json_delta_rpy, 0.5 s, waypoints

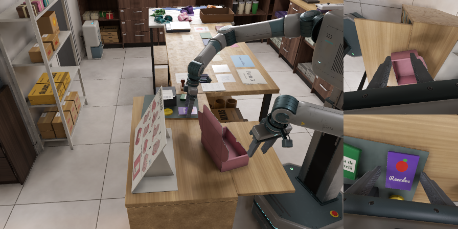R 693 -343 30, 13 -4 -99, 31 95 0, 104. L 649 236 202, 0 -31 -95, 100 -1 0, 50. Base. Camera 1200 866 938, -26 -77 -58, -94 33 -1

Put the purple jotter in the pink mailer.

{"right": {"position": {"x": 0.4, "y": -0.3, "z": -0.3}, "rotation": {"roll": -0.1, "pitch": -0.3, "yaw": 0.1}, "grip": 0.71}, "left": {"position": {"x": 0.3, "y": -0.1, "z": -0.3}, "rotation": {"roll": -0.1, "pitch": 0.1, "yaw": 0.0}}}
